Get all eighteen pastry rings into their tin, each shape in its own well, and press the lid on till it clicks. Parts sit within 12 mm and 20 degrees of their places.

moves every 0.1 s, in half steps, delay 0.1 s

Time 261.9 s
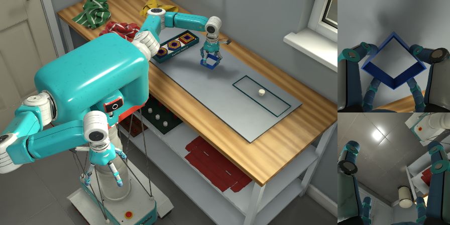C548 R447767427500600500575499567126t500427623i572500623m500572623r428500623e378736422 L549842651500600500578500438070t500542623i542500623m500458623r458500623e477795668

L456498599502510501500e447512499
L456498599500508500500e453498500
L457498600500508500500e460502498
L457498600500510500500e469508495
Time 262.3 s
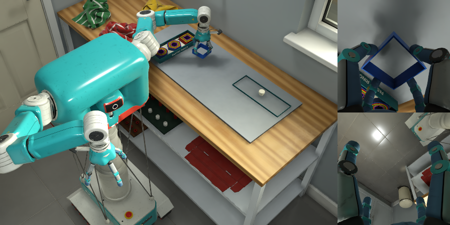C548 R447767427500600500575499567126t500427623i572500623m500572623r428500623e378737422 L539842673500600500574500433070t500542623i542500623m500458623r458500623e466796667

L457500600500510500500e477500498
L457498600502510501500e480490500
L458498596503508500500e493500500
L461500588503508500500e498504499
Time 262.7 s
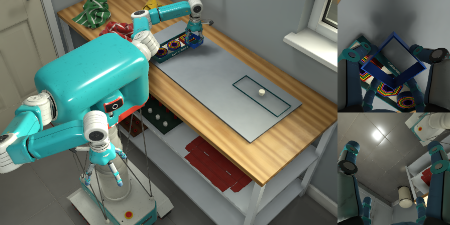C548 R447767427500600500575499567126t500427623i572500623m500572623r428500623e378737422 L529842694500600500569500428070t500542623i542500623m500458623r458500623e463796667

L470504569500510500500e504498501
L479506549500508500500i493501499r508501499
L488506526502506501500i493501499r508501499
L496502509i493501499r508501499
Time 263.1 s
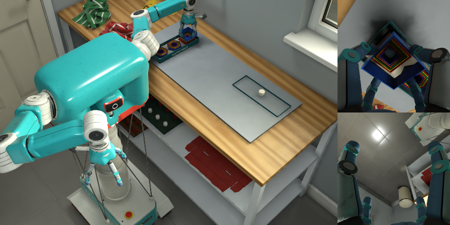C548 R447767427500600500575500567126t500427623i572500623m500572623r428500623e378736422 L523843708500600499565499424070t500542623i542500623m500458623r458500623e463795667

Li493501499r508501499
L500498500i493501499r508501499
Li493501499r508501499
Li493501499r508501499
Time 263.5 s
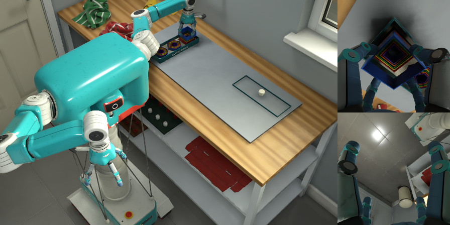C548 R447767427500600500575500567126t500427623i572500623m500572623r428500623e378736422 L523844708500600500564500423070t500542623i542500623m500458623r458500623e463795667

Li493501499r508501499
L501500498i493501499r508501499
Li493501499r508501499
Li493501499r508501499
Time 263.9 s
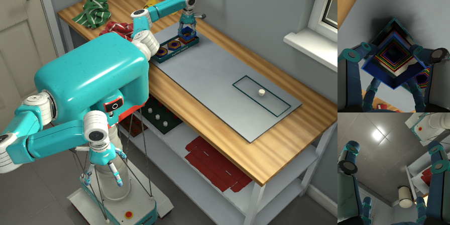C548 R447767427500600500575499567126t500427623i572500623m500572623r428500623e378736422 L523844708500600500564500423070t500542623i542500623m500458623r458500623e463795667

Li493502499r508502499
L500498500i493502499r508502499
Li493502499r508502499
L501504498501500498500i493502499r508502499
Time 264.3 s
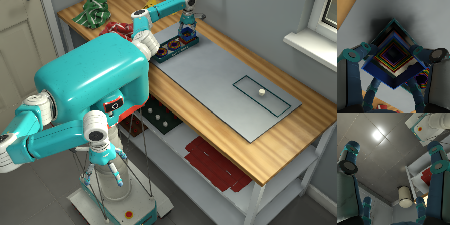C548 R447767427500600500575500567126t500427623i572500623m500572623r428500623e378736422 L523844708500600500564500423070t500542623i542500623m500458623r458500623e463795667

L502510497502502497500i493502499r508502499
L501514498i493502499r508502499
L500514500i493502499r508502499
L500512500i493502499r508502499
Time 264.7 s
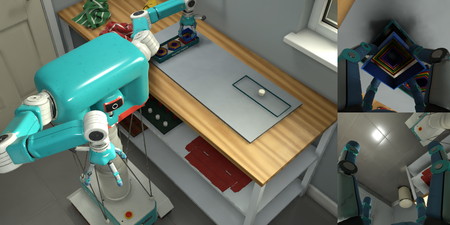C548 R447767427500600500575499567126t500427623i572500623m500572623r428500623e378736422 L523846708501600501563500423070t500542623i542500623m500458623r458500623e463797667

L499512502i493502499r508502499
L498508503i493502499r508502499
L498506503i493502499r508502499
L499506502i493502500r508502499
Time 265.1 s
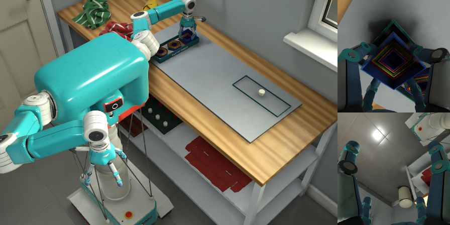C548 R446768427500600500575499567126t500427623i572500623m500572623r428500623e378736422 L523849708501600502563501423070t500542623i542500623m500458623r458500623e463798666

L500502500t500496499i494501499m500506499r506501499
L498500499t500499500i498500500m500502500r502500500
Lt500501500i501500500m500499500r499500500
Lt500502500i502500500m500498500r498500500
